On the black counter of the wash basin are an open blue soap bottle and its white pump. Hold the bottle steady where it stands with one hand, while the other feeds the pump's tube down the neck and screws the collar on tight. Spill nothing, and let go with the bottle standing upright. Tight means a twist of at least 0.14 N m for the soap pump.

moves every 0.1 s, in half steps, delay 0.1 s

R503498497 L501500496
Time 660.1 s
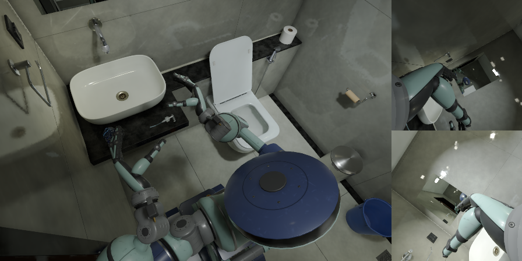C561 R488657378402485513515482597096t515488623i521606624m504606625r487607622e564731384 L470629317527488596596499473096t515512623i521394624m504394625r487393622e441678207

R501498497
R502502499504502499500
R504506505511506496500
R505510509518508492500
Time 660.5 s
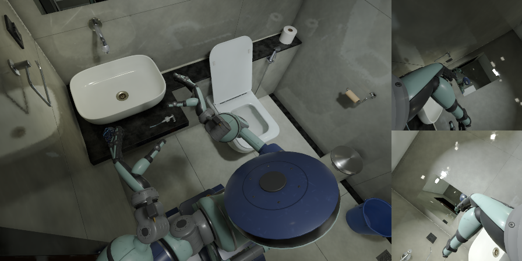C561 R488657378402485513516481597096t515488623i521606624m504606625r487607622e565731384 L470629317527488596596499473096t515512623i521394624m504394625r487393622e441678207

R506516513524510488500e540520513
R509522516531514486500e548524514
R512530519538516482500e562526516
R513536521543518478500e571522518
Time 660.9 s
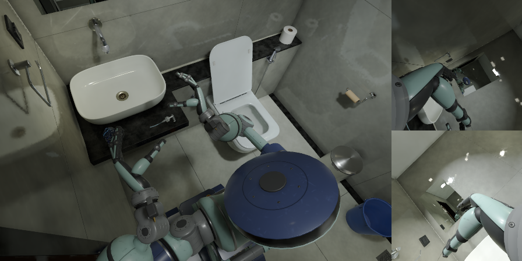C561 R489662383402491520522459589096t515488623i521606624m504606625r487607622e571734387 L470629317527488596596499473096t515512623i521394624m504394625r487393622e441678207

R515544520548520472500e577520518
R515552520551522469500e583520516
R517562520556524466500e590520514
R521572519561522460500e597516509
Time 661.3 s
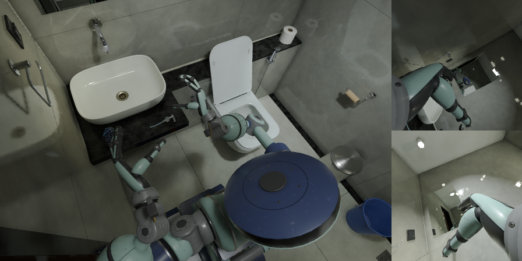C561 R492672388405501532522430567096t515488623i521606624m504606625r487607622e587737391 L470629317527488596596499473096t515512623i521394624m504394625r487393622e441678207

R524582516563522455500e604512505
R528590514565522452500e604508499
R531600511566520450500e605504494
R535608506563516449500e604498490
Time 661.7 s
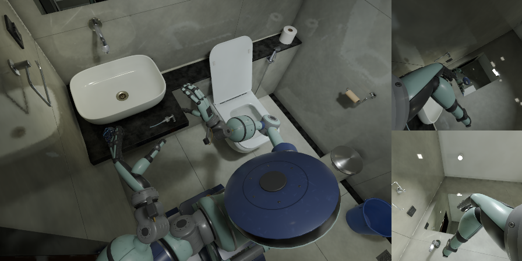C561 R498693393417512554497402517096t515488623i521606624m504606625r487607622e608740392 L470629317527488596596499473096t515512623i521394624m504394625r487393622e441678208

R540610502563514447500e600492485
R546614500562510445500e596488480
R551616496560506443500
R558614492557504447500
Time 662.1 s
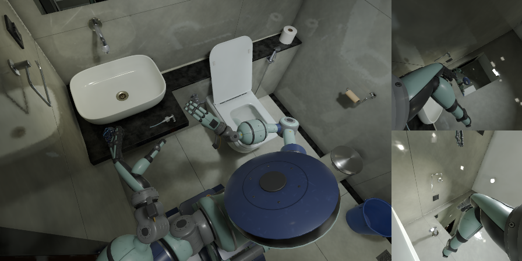C561 R508718394428515568457414473096t515488623i521606624m504606625r487607622e631738388 L470629317527488596596499473096t515512623i521394624m504394625r487393622e441678207

R562610489551502450500
R563604486548498451500
R566598483544496453500
R564586482537494459500
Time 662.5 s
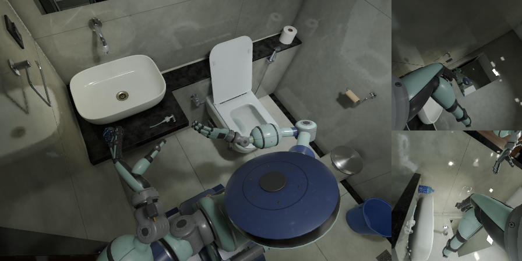C561 R522742392433512574431453445096t515488623i521606624m504606625r487607622e651733381 L470629317527488596596499473096t515512623i521394624m504394625r487393622e441678207

R561578481532492463500
R555566481528492468500
R549554482523494472500
R539540485516494478500
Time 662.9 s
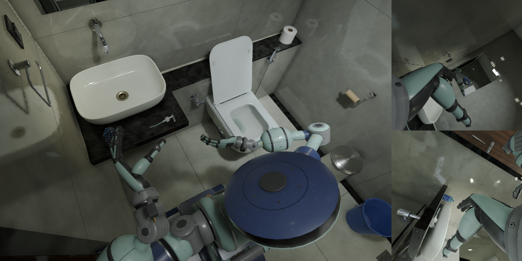C561 R535759388433513573426487434096t515488623i521606624m504606625r487607622e662728374 L470629317527488596596499473096t515512623i521394624m504394625r487393622e441678207

R528528489510496486500
R518518492508498491500
R509506495503498495500
hold
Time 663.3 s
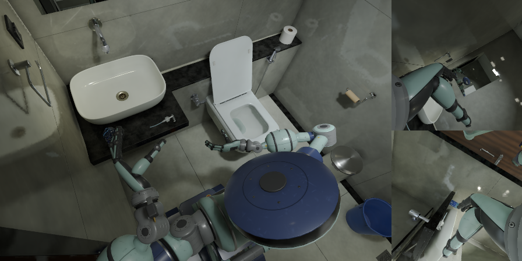C561 R540764387432514572427500431096t515488623i521606624m504606625r487607622e667725371 L470629317527488596596499473096t515512623i521394624m504394625r487393622e441678207

hold
hold
hold
R501496496
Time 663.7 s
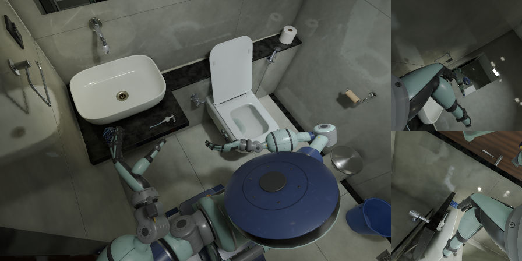C561 R540764387432514572428500431096t515488623i521606624m504606625r487607622e667724371 L470629317527488596596499473096t515512623i521394624m504394625r487393622e441678207

R500496494
hold
hold
hold
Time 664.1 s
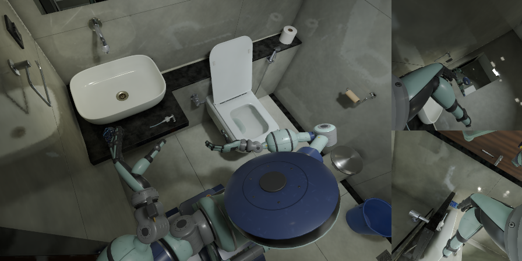C561 R540764386432514572428500431096t515488623i521606624m504606625r487607622e667724371 L470629317527488596596499473096t515512623i521394624m504394625r487393622e441678207

R499494498 L501494496
R499484498e488488510 L501482496e498474507
R501470497e488472510 L503468495e496458508
R501456497e490462509 L502456493e498446507
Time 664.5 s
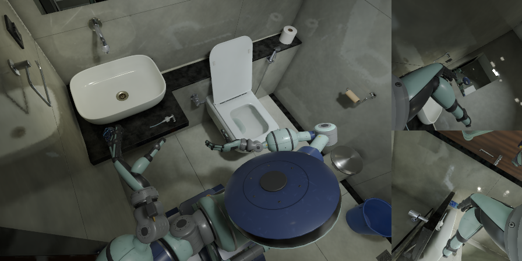C561 R540761386432514572428500431096t515488623i521606624m504606625r487607622e667723371 L470626317527488596596499473096t515512623i521394624m504394625r487393622e441677207

R501450496e490462509 L500450494e503442503
R501448496e492462509 L501448496e505440503
R501456497e490466507 L501456496e502446506
R501460497e490468507 L501458496e498448507
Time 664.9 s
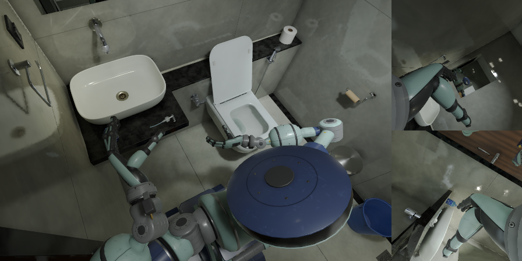C561 R540751386432514572428500431096t515488623i521606624m504606625r487607622e667712371 L470616317527488596596499473096t515512623i521394624m504394625r487393622e442666207

R501456496e488464510 L501456496e499446509
R499460496e488468510 L503460495e497448509
R499460498e488468508 L503460495e498448507
R501458497e488466508 L501458496e498448507
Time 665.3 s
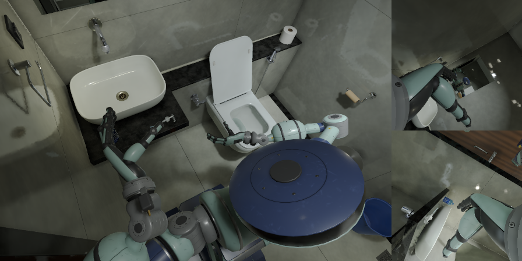C561 R540742386432514572428500431096t515488623i521606624m504606625r487607622e667703371 L471607317527488596596499473096t515512623i521394624m504394625r487393622e442657207

R501458496e488466510 L501458496e498448507
R501460496e488468510 L500460494e499450509
R501464496e488470510 L500462494e497452509
R501474497e486476509 L501472496e491460511
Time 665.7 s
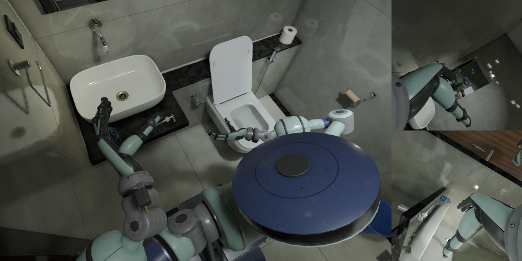C561 R540734386432514572428500431096t515488623i521606624m504606625r487607622e667694371 L470599317527488596596499473096t515512623i521394624m504394625r487393622e442648207

Re486490509 Le491472511
hold
hold
hold
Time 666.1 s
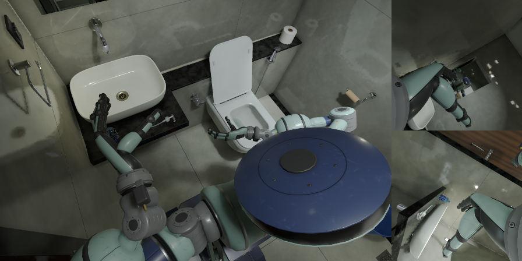C561 R540731386432514572428500431096t515488623i521606624m504606625r487607622e667690371 L470596317527488596596499473096t515512623i521394624m504394625r487393622e441645208

R501494496
hold
L502496493501500497500
L506496492502504493500
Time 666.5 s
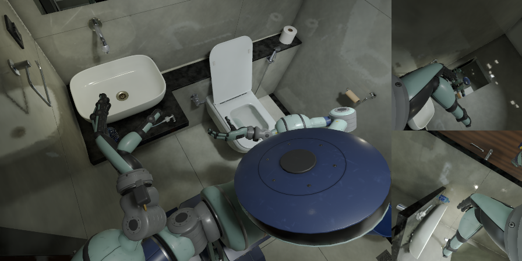C561 R540730386432514572428500431096t515488623i521606624m504606625r487607622e667690371 L470596317527488596596499473096t515512623i521394624m504394625r487393622e441645207

L511496488503508484500
L514494483504512474500e491496518
L521494479503516463500e484500522
L526496475505520455500e482504522
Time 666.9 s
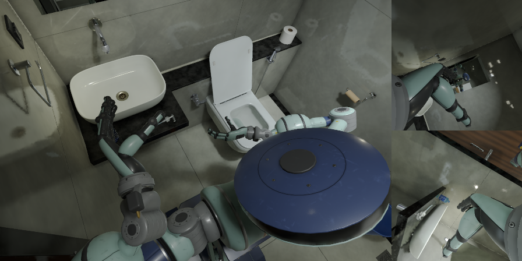C561 R540731386432514572428500431096t515488623i521606624m504606625r487607622e667690371 L473595315531481593593484466096t515512623i521394624m504394625r487393622e440646208

L528496468505522448500e479510521
R501498497 L532496461503526442500e476516524
L536502453500530435500e475522527
L538506446497532432500e475528527
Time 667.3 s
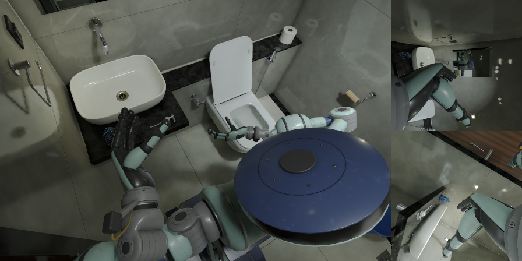C561 R540731386432514572428500431096t515488623i521606624m504606625r487607622e667690371 L480594308535465587571450451096t515512623i521394624m504394625r487393622e436649212

L537508438493534431500e473534527
L537514432489536430500e477538526
L537520425485536431500e479542526
L537524419482536436500
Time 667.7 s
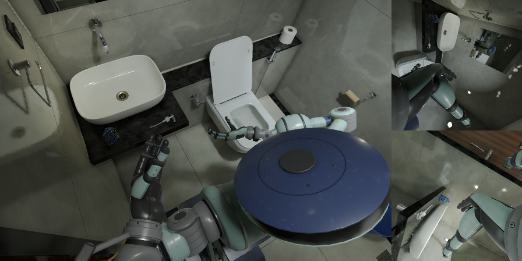C561 R540731386432514572428500431096t515488623i521606624m504606625r487607622e667690371 L487597295533451581522421443096t515512623i521394624m504394625r487393622e431657217

L536528413479536441500
Re488508508 L533534412477534446500e484550524
L531538411476532451500e488550523
L527542412474530456500e488552523
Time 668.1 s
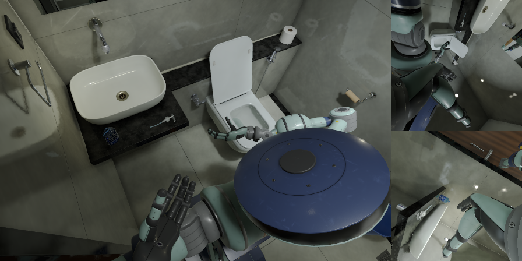C561 R540731386432514572428500431096t515488623i521606624m504606625r487607622e667690371 L494604277531450581472414457096t515512623i521394624m504394625r487393622e428666221

L524542417477528465500e491552519
L520538429479524473500e495546516
L516534438481520479500e496542514
L513528450484516484500e496538514
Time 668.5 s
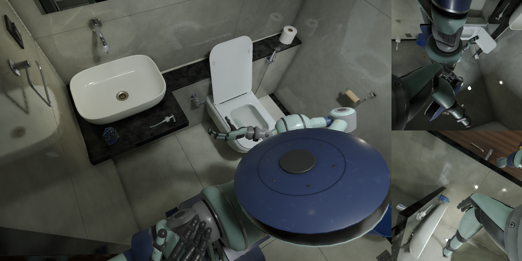C561 R540730386432514572428500431096t515488623i521606624m504606625r487607622e667690371 L499614260534456583444420480096t515512623i521394624m504394625r487393622e426674224

L509522462488512489500e497534511
L504514478492508494500
L500506492
L498500501499502498500
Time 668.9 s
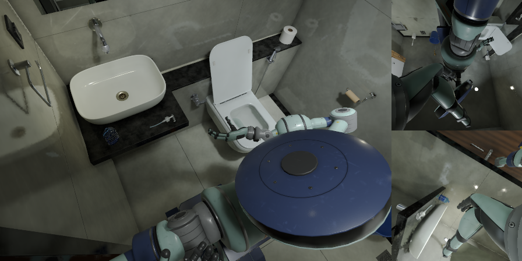C561 R540730386432514572428500431096t515488623i521606624m504606625r487607622e667690371 L501618252538459583437423491096t515512623i521394624m504394625r487393622e426678224

hold
hold
hold
hold
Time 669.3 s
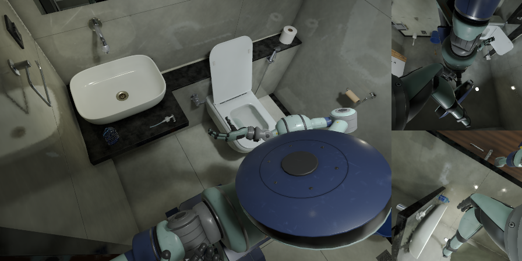C561 R540730386432514572428500431096t515488623i521606624m504606625r487607622e667690371 L501618252538459583437423491096t515512623i521394624m504394625r487393622e426679225

Le505520496
hold
L498498501e508522491
Le512524486
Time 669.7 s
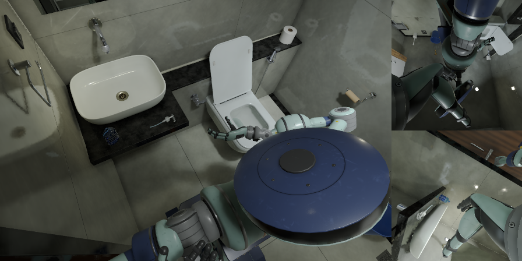C561 R540731387432514572428500431096t515488623i521606624m504606625r487607622e667690371 L500618254538460583436423492096t515512623i521394624m504394625r487393622e427680223

hold
Le511522488
Le514526483
Le514524483
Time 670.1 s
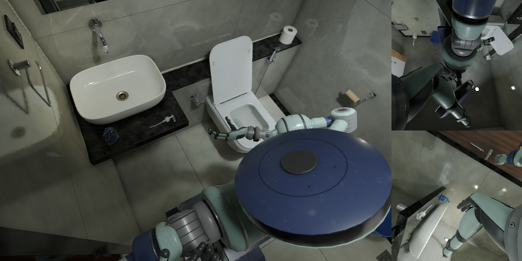C561 R540730386432514572428500431096t515488623i521606624m504606625r487607622e667690371 L501618253538459583437423491096t515512623i521394624m504394625r487393622e429682220

Le512522486
Le515520483
Le519520479
Le520522477
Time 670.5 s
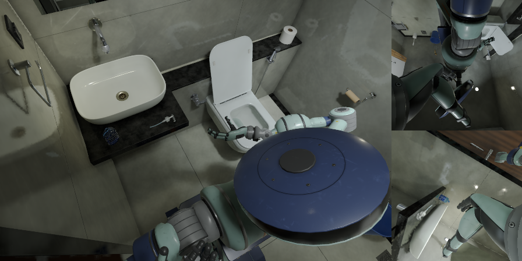C561 R540731386432514572428500431096t515488623i521606624m504606625r487607622e667690371 L501618253538460583437423491096t515512623i521394624m504394625r487393622e432684217

Le522520476
Le525520473
Le525520473
Le527518473
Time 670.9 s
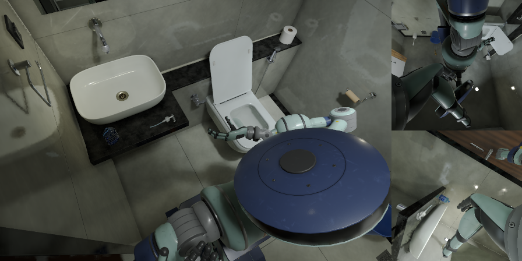C561 R540730386432514572428500431096t515488623i521606624m504606625r487607622e667690371 L501618253538460583437423492096t515512623i521394624m504394625r487393622e436687211

Le530516470
Le532516469
hold
hold
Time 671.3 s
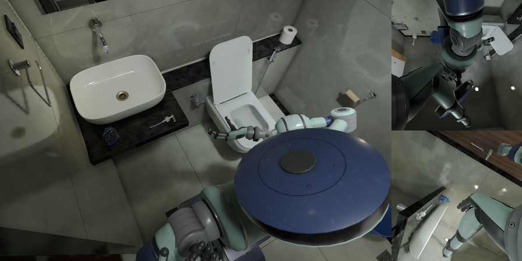C561 R540730386432514572428500431096t515488623i521606624m504606625r487607622e667690371 L501618253538459583437423491096t515512623i521394624m504394625r487393622e442690205

hold
L494502502494502494500
L489508504487504485500e500516506
L481516506483508478500
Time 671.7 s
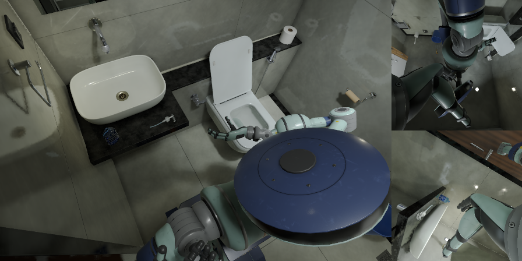C561 R540731386432514572428500431096t515488623i521606624m504606625r487607622e667690371 L500619254537461584434425495096t515512623i521394624m504394625r487393622e443691205

L475522508479512473500
L473524508478520471500
L475524508482524470500
L478522505490524468500
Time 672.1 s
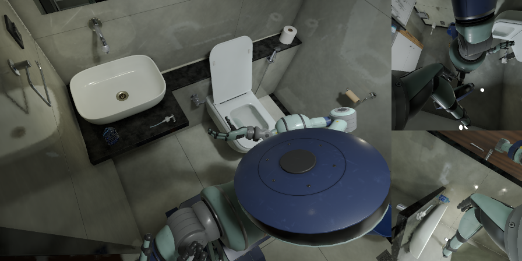C561 R540731386432514572428500431096t515488623i521606624m504606625r487607622e667690371 L494625256541466585421441514096t515512623i521394624m504394625r487393622e446700204

L482524504495520464500
L482524502498514461500
L479526500499508458500
L473526502499500458500e572558494
